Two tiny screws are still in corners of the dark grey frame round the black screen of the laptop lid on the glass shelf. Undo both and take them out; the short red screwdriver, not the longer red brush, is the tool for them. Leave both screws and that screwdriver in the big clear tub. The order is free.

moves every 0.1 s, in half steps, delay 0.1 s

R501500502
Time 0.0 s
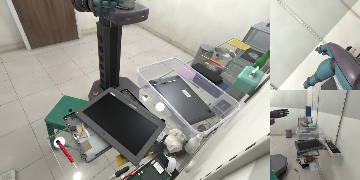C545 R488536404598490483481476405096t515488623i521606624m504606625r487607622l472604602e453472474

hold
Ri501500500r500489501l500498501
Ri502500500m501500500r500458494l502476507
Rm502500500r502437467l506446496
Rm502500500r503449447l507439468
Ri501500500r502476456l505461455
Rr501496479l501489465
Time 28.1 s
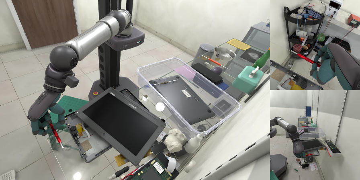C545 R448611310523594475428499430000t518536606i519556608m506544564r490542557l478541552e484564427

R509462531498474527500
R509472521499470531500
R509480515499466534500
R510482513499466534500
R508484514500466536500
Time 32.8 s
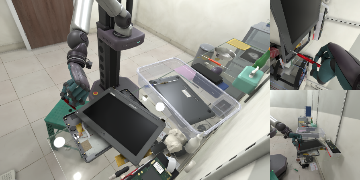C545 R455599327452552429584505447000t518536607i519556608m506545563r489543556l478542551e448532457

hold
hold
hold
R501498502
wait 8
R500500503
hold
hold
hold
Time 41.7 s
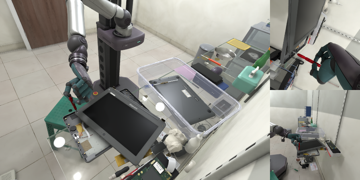C545 R458599329463537415592506462000t518537607i519556608m506545563r490543556l478542551e429546463

R498500501497466500500
R498500501497476500500
R498500504498486501500
hold
Ri505480484
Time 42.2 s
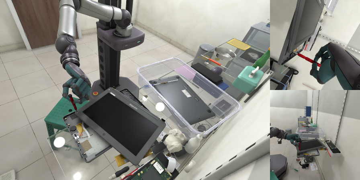C545 R459599329480536409598505480000t518537606i519556609m506545563r490543556l478542551e420559464

R498500501
hold
hold
hold
R501498502500488500500e498512497
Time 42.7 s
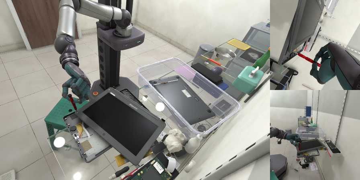C545 R458599329481536409598505481000t518537606i518556609m506545563r490543556l478542551e420560464

R501498502500478500500
R501500502500470500500
R501500502500466500500
R502500503500466500500
R502500503500464500500
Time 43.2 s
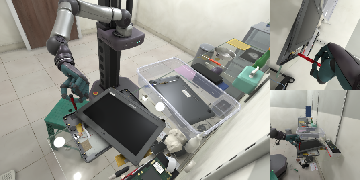C545 R459599329495536407600505497000t518537606i518556609m506545563r490543556l478542551e419565463

R501500504498464501500t502517490i505480483
R500500503498466501500
R500500503500476500500
R501500502500486500500
hold
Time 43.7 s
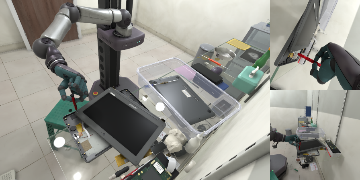C545 R460599329515536408598505518000t518537606i518556609m506545563r490543556l478542551e420572458

hold
hold
R500500503501488502500
R501500502501478502500
R501500502501470502500
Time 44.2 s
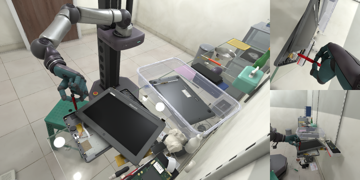C545 R460599329518536409597505522000t518537606i518556609m506545563r490543556l478542551e421573457

R501500502500466500500
R501500502498464501500
R501500502498464501500
R501500502498466501500
R501500504500468500500
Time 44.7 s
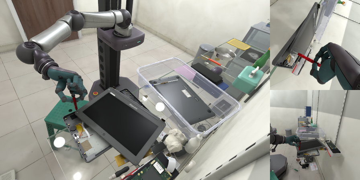C545 R461599330539536415590505544000t518537606i518556609m506545563r490543556l478542551e429577448

R501500504500476500500t501517491i505480483
hold
hold
hold
hold
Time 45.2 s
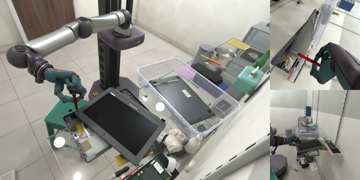C545 R462599330550536421583505555000t518537606i518556609m506545563r490543556l478542551e442580437

hold
Rt501516492
Rt501514493i505482484
R501498502t500513494i504483485
R501496502t500512494i504483486
R500494500501506502500t500511495i504484487
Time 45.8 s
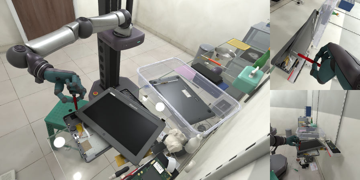C545 R462599330550536421583505555000t518537606i518556609m506545563r490543556l478542551e443580437

R498490501501514502500
R497488502498526501500
R498486504498536501500t500506498i503488490
R499488506497544500500t500507497i503487489
R501488504499546498500t500509496i503486489
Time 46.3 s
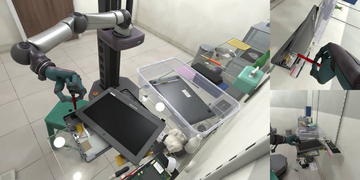C545 R461598329540536416589506545000t518536607i519555609m506545563r490543556l478542551e432577445

R501490504499548498500t500511495i503486489
R500490503500548500500
R498492501502548499500
R497492500503546500500
R497494500506546498500t500507497i502489492
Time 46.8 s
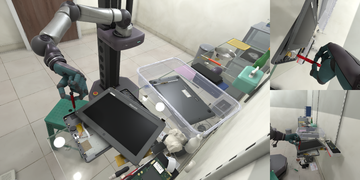C545 R460596329511537408599506514000t518536607i519555608m506545563r490543556l478542551e421569459

R496496498509546498500t500505498i501493495
R496496495510546497500
R495498494512546496500
R495498494512544496500t500506498
R495498494512544496500
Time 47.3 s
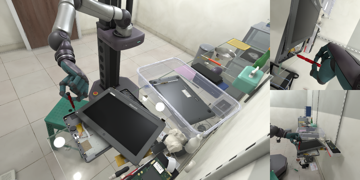C545 R458596328482542411598504483000t518536607i519555608m506545563r490543556l478542551e424555462

R494498495512546499500t500505498
R494496495512544499500t500506497
R495496496509538498500t500507496i502492494
R495492496506530498500t500509496i502490494
R494492499504520499500t501510496i502489493
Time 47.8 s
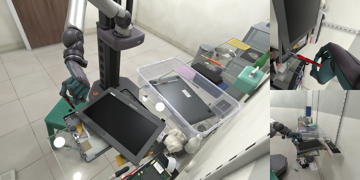C545 R456597327458550424589505455000t518536607i519555608m506545563r490543556l478542551e440536459

R497494500t500506498i500493495
Rt500505498
hold
Ri501493495
hold
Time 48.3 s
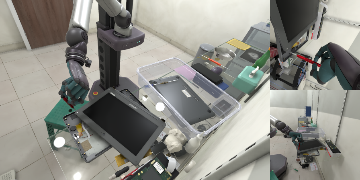C545 R455596326452552429585506447000t518536607i519555608m506545563r490543556l478542551e448532458

hold
R508494514502496499500
R519492528505490496500
R536484550508482494500
R554480570511474491500
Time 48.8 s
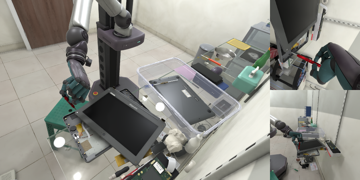C545 R456596328454553429586506449000t518536607i519555608m506545563r490543556l478542551e447531459

R565478584514468489500
R569480589514464489500t501506497
R564486582511466491500t501507497i502492495
R558496574508468494500t501509496i502491494
R552504564505472496500t500510496i502489493
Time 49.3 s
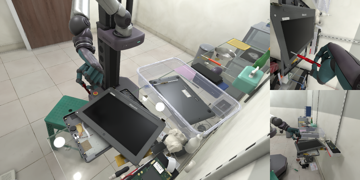C545 R468593343472561426594504467000t518536607i519555608m506545563r490543556l478542551e439529469

R547508557502474499500t501511495i502488492
R543510553500476500500t501512494i502487491
R542512554500476500500t501508496i500490493
R540512552500476500500t500505498i501493495
R537512547500478500500
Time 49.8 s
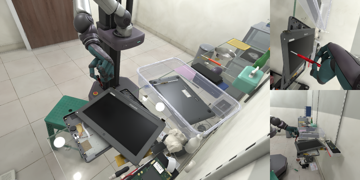C545 R478594354486563423599503485000t518536607i519555608m506545563r490543556l478542551e432531476

R529508538500482500500
R522506528502488499500
hold
hold
R502500503500498500500
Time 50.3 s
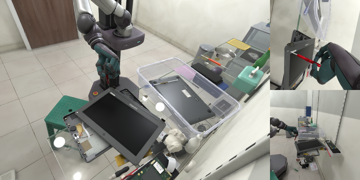C545 R484596362496563422600503497000t518536607i519555608m506545563r490543556l478542551e428534478

hold
R501498502
hold
hold
R501500502496500501500
R501502502492500499500
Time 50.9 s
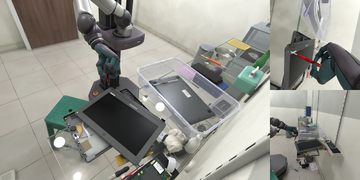C545 R485597362496563422600503498000t518536607i519555608m506545563r490543556l478542551e428534478

R502506503484500499500
R501508504480502498500
R501508504480502498500
R501504504482502496500
hold
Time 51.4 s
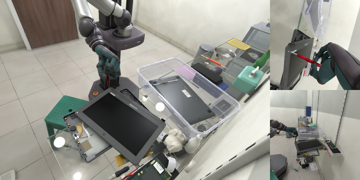C545 R485598362496555416600501497000t518536607i519555608m506545563r490543556l478542551e423539479

hold
hold
R501500502
hold
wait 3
R503502500
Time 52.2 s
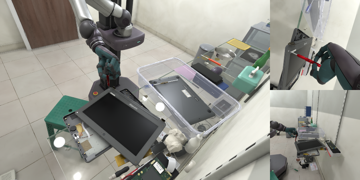C545 R485598362497551414600500496000t518536607i519555608m506545563r490543556l478542551e420542480

hold
hold
hold
hold
R494498489
R488498471
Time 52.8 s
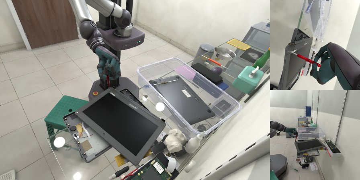C545 R485598361497551414600500496000t518536607i519555608m506545563r490543556l478542551e421543480

R476498443
R466498417
R456496395
R452496383
R450496380498500501500
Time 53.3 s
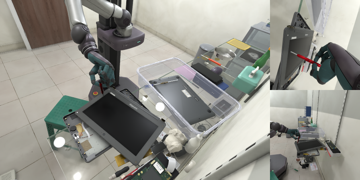C545 R479598347497551414600500496000t518536607i519555608m506545563r490543556l478542551e422547472

R449496378
R449496378t501506497
R449496378
R449496382t501505498
R453496390t501507497i502492495
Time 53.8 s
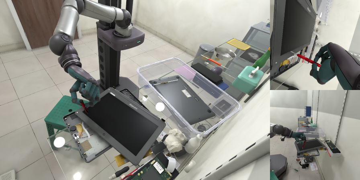C545 R469597322497551414600500497000t518536607i519555608m506545563r490543556l478542551e429559454

R461496411t501509496i502491494
R471496436t501505498i501493496
R480496465t501507497i500492495
Rt501505497i500493495
R495496496
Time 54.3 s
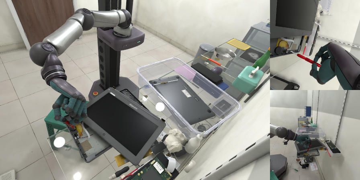C545 R463597306497551414600500497000t518536607i519555608m506545563r490543556l478542551e445570437

Rt500505498
Ri501494496
hold
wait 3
R498496504
R498494504
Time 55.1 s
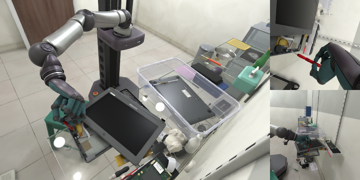C545 R463597306497551414600501496000t518536607i519555608m506545563r490543556l478542551e446570437

hold
hold
hold
R505496516500504500500
R510496530500508500500
R519494554500516500500
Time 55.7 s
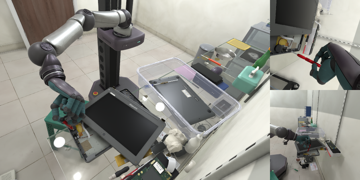C545 R463597306496551414600500496000t518536607i519555608m506545563r490543556l478542551e445570437

R526492573500522500500
R535492594500528500500
R542492609500534500500
R547494623500538500500t501507497i502493495
R549496629500540500500t501508496i502491494
